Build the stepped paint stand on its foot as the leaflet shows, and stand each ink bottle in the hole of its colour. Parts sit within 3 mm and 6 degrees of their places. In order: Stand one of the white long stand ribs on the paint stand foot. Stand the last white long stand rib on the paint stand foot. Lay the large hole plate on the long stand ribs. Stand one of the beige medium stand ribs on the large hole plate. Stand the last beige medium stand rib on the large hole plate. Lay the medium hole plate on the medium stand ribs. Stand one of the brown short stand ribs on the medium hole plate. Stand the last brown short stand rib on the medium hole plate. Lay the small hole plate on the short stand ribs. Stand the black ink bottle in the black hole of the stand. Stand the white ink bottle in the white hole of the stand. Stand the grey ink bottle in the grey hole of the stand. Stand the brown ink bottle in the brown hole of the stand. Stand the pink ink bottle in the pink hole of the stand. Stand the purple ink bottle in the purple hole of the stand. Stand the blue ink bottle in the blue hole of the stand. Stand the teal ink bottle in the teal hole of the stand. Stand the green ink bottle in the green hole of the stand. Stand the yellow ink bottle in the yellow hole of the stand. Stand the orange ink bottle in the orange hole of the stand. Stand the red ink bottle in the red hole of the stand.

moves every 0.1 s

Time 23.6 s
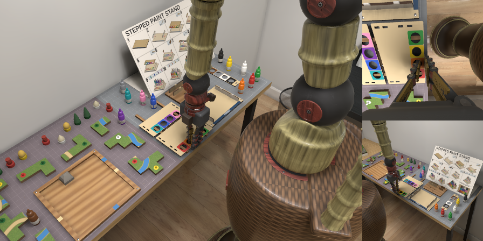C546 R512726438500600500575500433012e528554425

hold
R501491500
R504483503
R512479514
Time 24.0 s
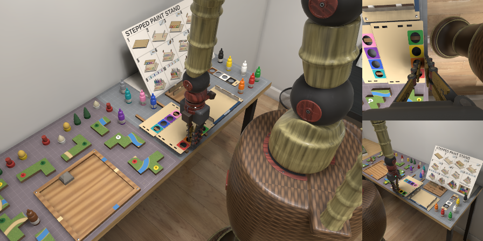C546 R513722439500600500575500433010e530551424

R522480525
R527484536
R531490540
R532495541
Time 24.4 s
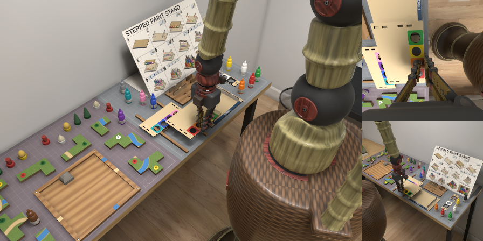C546 R521717450499600500575501433010e541547430

R533496542
R532497542
R532498540
R529501536
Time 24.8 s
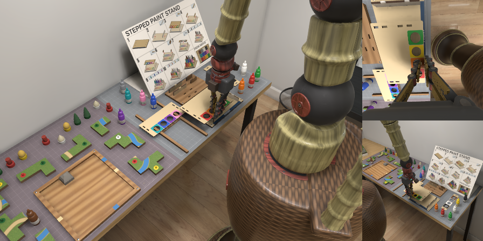C546 R536716470499600499575500433010e551548440

R525503530
R516505519
R508506510
R503505502
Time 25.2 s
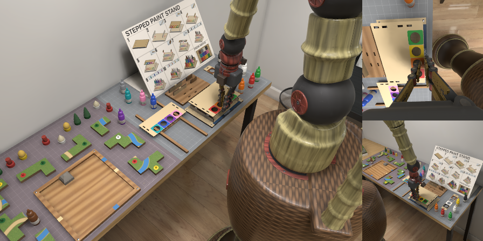C546 R543718479499600500575500433010e555551445

R501503500
hold
hold
R501499499
R501499499
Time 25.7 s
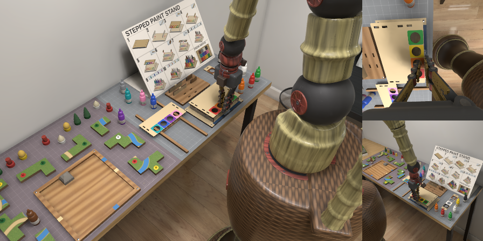C546 R543719479500600500575500433010e555552446

hold
hold
R501500499
R501502498
R501503498
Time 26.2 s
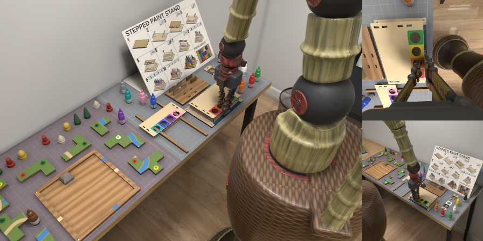C546 R543721479500600500575500433010e555552447

R501502498
R501501499
R501501499
R501501499
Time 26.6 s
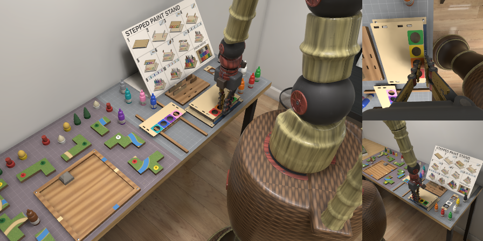C546 R543722479500600500575500433010e555553448

R500501499
R500500499
hold
hold
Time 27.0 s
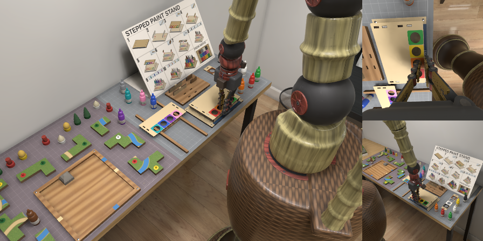C546 R543722479500600500575500433010e555554448

hold
R501500499500499500510
R501500499500499500507
hold
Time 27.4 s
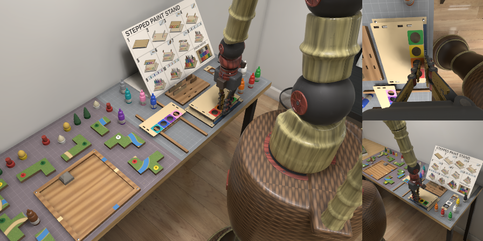C546 R543722479500600500575500434010e555554448

hold
hold
hold
hold
hold
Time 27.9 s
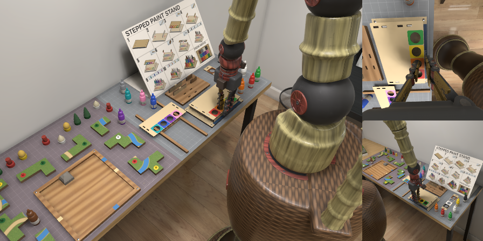C546 R543722479500600500575500434017e555554448

R500494498
R500486499
R498480502500504500500
R492481506500513500500
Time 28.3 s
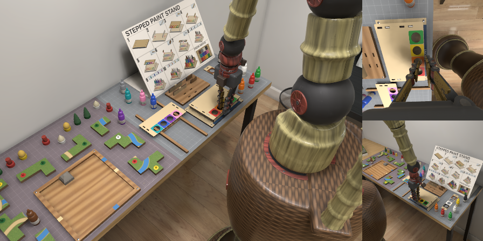C546 R543719479500600500575500434017e555551446

R485486511500522500497
R482492513500529500500
R483496512500534500500
R486497511500536500500
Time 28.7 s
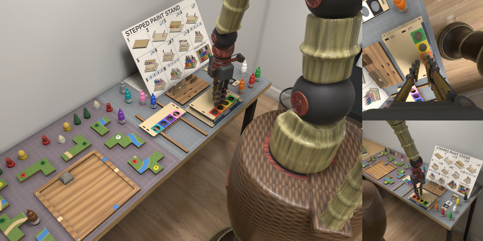C546 R536714485500600500542500409017e552550445

R488497509500537500500
R487497510501538501500
R486497510500538501500
R485497511500538501500
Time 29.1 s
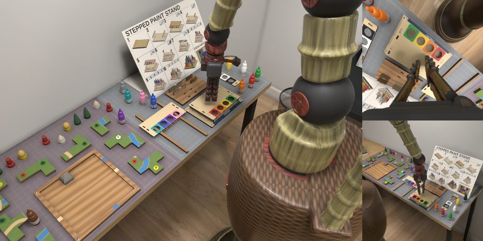C546 R530714489500600500489500401014e549551446

R483497512500538500500
R482498513500537500500
R482498514500537500500
R482498514500538500500
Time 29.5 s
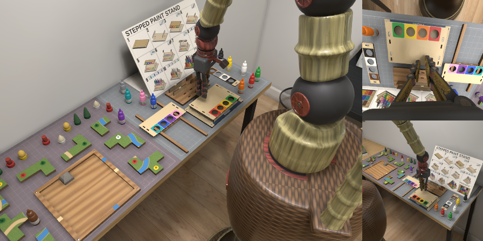C546 R523714494501600500445500417014e545553449

R482498513500538500500
R482498513501538501500
R483498513501538501500
R484498511500538500500
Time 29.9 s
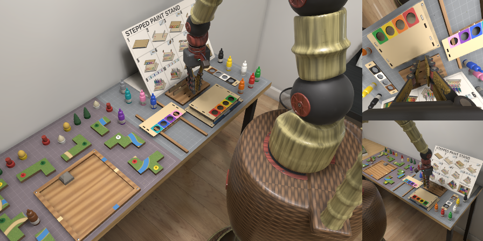C546 R514714501500600500407500465014e542556451

R485498510500537500500
R486498511501537501500
R488499509500538501500
R488499509500538501500
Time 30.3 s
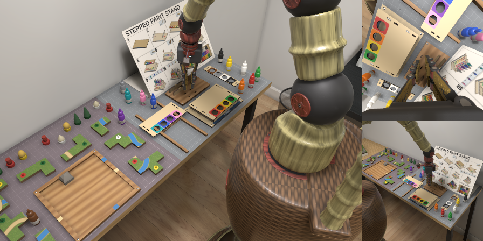C546 R508714506500600500402500518014e539559453

R486501510500536500500
R481502514500532500500
R481504514500525500500
R488505508501516500500
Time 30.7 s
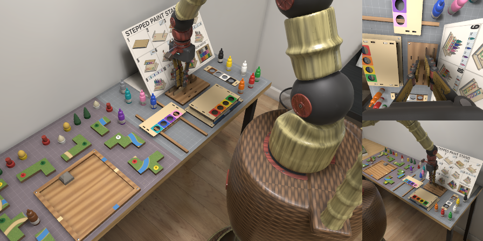C546 R502715511500600499418501557014e534564456

R496504503501509500500
R501502499
R502500499
hold
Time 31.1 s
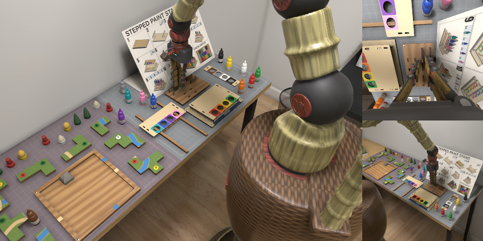C546 R500717512501600499425501566014e534566456

R500499499
hold
hold
hold
hold
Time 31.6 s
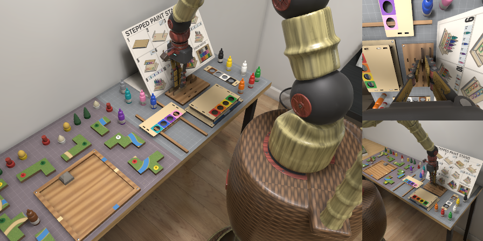C546 R500718512500600500425501566014e533566456

R502497498
hold
hold
hold
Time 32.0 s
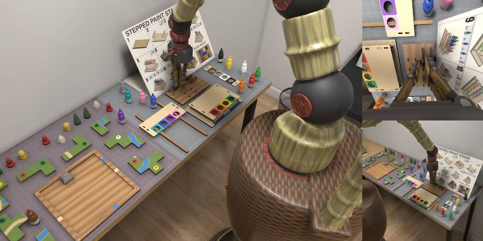C546 R500717512500600500425501566014e534566456

R500505499
R500511499
R500514498500501501500
R500512499500501501486
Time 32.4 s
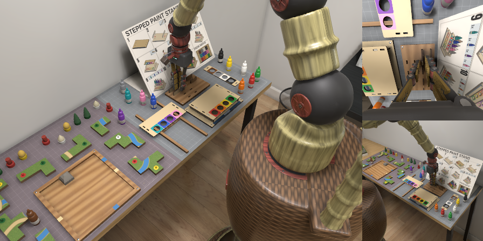C546 R500722512500600499426500567014e533569458

R501507499
R501502499
hold
hold
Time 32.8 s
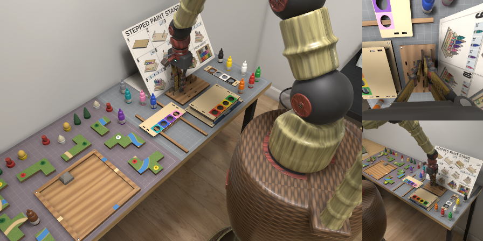C546 R500724512500600499426500567007e532570458

hold
hold
hold
hold
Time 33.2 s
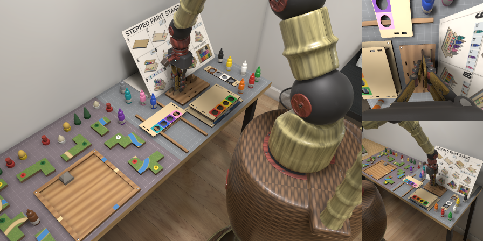C546 R500724512500600499426500567003e532570458

R501492499501499500500
R503486499501497500500
R513482499500488500500
R525484498500478500500
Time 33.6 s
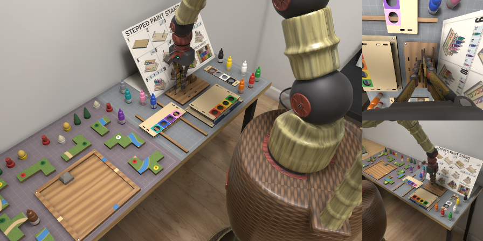C546 R503719512500600500418500558003e534567457

R532488498500470500500
R533491498500465499500
R536493498500463499500
R539494498500462499500
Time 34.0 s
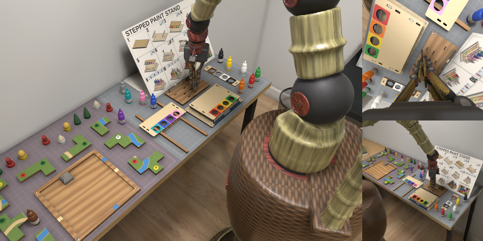C546 R517716512500600500401500511003e542562457

R541493498500462500500
R542494497500462499500
R540495497501462499500
R536497498501463499500
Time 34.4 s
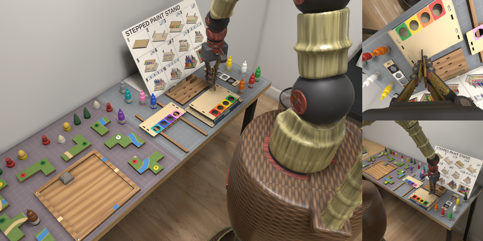C546 R534715511500600501410500457003e552558457

R533499498500466499500
R531500498500471500500
R522502498500479500500
R512503499500487499500
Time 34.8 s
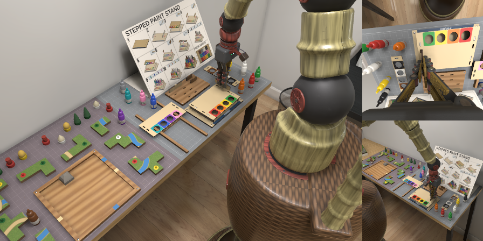C546 R545716511499600500431500427003e559557457

R503504499500494499500
R500503499
hold
R501499499
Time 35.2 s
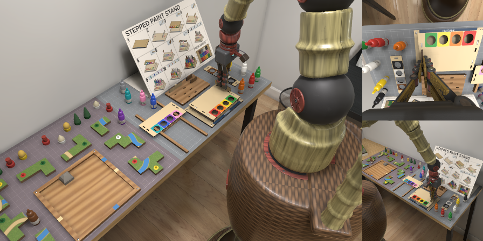C546 R545717511500600500434500425003e559558458

hold
hold
hold
R501500499500499500500
R501501499
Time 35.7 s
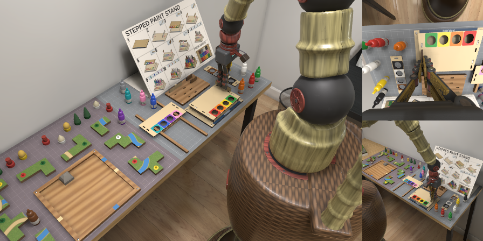C546 R545718511500600500434500425003e559558459

R501501499
R501501499
R501501498
R501501498
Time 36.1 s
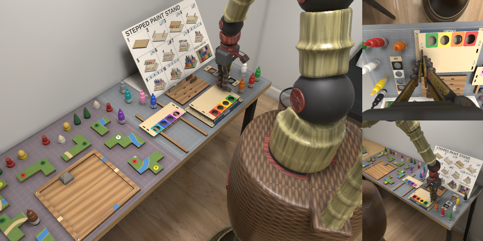C546 R545719511500600500434500425003e559559459

R501501499
R501501499
hold
hold
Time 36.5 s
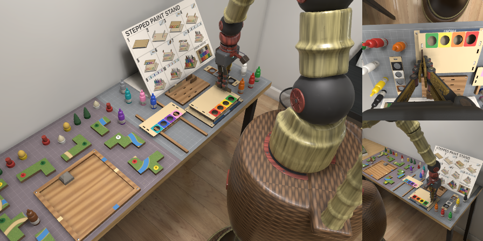C546 R545719511500600500434500425003e559560459

hold
R501500499500500500510
R501500499500500500508
hold
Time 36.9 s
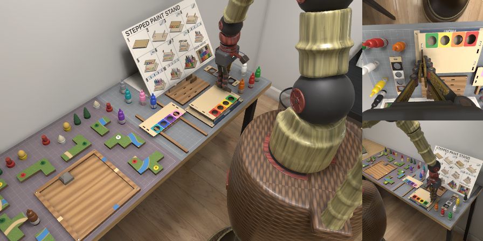C546 R545719511500600499434500425003e559560460

hold
hold
hold
R500498499501500500500
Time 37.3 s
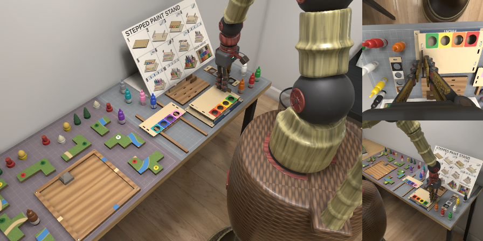C546 R545720511500600499434500425014e559560460

hold
R500492499
R501483499
R501474499500501500500
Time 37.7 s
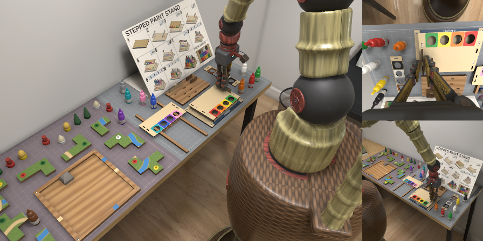C546 R545717511501600500434500425014e559558458

R500470498500503500500
R492475500500509500500
R478486502499518500500
R467495503499527500500
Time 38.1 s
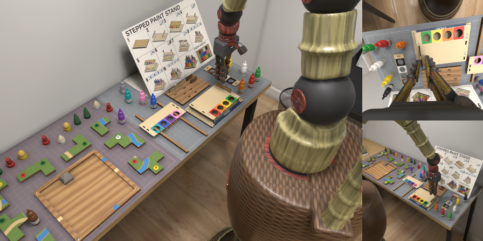C546 R543708511501600500427501431014e558552454

R464500504500534500500
R463502503500537501500
R460503503500537501500
R456503504500538501500
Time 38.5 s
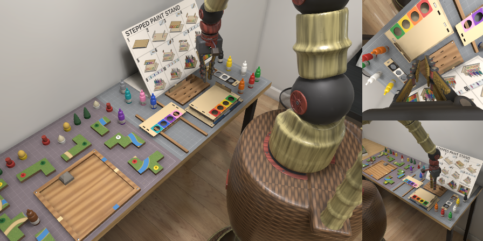C546 R525709513501600499402501480014e549556455

R454504505501538501500
R457505503500538501500
R461506503500538501500
R465506503500535501500
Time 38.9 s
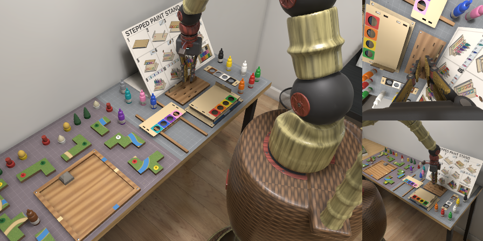C546 R508712515501600499404501528014e538562456

R467508503500531501500
R473508502501524501500
R484507501501515500500
R495505499500508500500
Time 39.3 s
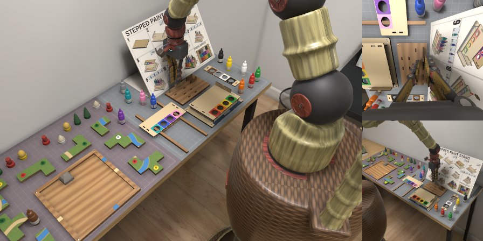C546 R495716516501600500424501565014e532567457

R500503499500503501500
hold
hold
R501499499
